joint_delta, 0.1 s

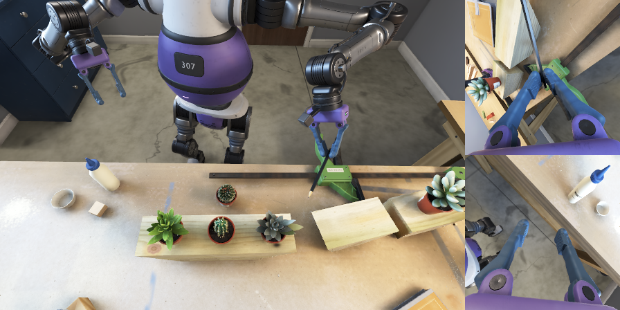R joints 52 43 -40 131 -112 91 22, 431 -137 1067, 39 42 -82, 73 -68 0, 49. L joints 85 92 -84 125 57 -79 -166, 436 509 1037, 46 35 -81, -25 -83 -50, 5. Torso joints 266. Camera 830 340 1516, -54 -13 -83, -26 96 2

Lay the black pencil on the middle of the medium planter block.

L488513508426512537448495
